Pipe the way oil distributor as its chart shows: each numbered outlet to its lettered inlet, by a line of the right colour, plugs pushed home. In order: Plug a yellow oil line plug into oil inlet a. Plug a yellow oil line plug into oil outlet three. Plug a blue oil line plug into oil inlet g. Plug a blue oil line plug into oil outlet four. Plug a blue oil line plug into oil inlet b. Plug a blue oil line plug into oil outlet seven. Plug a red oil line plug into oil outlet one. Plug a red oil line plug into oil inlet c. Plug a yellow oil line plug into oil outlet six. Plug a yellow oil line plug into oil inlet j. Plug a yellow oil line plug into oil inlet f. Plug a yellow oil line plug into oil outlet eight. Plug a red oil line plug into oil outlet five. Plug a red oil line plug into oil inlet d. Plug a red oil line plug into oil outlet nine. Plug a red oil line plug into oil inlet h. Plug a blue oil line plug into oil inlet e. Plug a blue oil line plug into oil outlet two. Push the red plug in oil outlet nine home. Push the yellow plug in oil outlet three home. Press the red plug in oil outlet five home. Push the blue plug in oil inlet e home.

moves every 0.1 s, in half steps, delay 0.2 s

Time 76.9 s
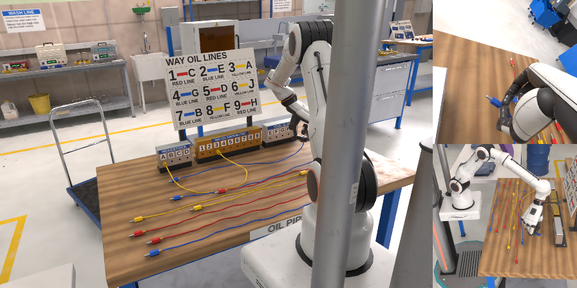C524 R585634538493600502598508484000t524557655i527575657m509564590r485561580l469559573e560523444

R494490480500462496500
R496490479500464496500
R498490478500466496500
R494492480500468496500
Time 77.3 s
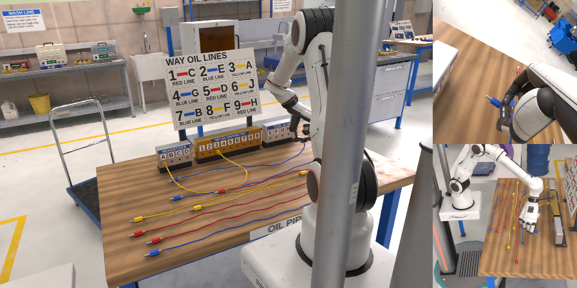C524 R584633533496600500599504517000t524557655i527575657m509564590r485561580l469559573e560515433

R497492483502472496500
R499494487502482499500
R501494490500490500500
hold
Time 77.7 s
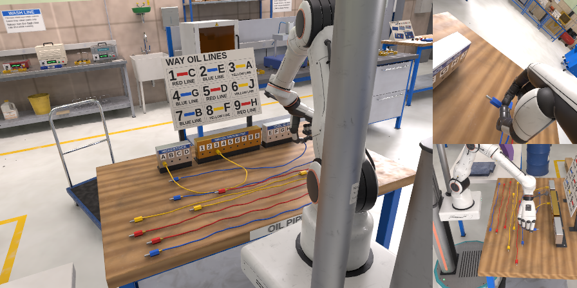C524 R583631530500600500592500539000t524557655i527575657m509564590r485561580l469559573e560511425

hold
hold
hold
R495502508
R490504518
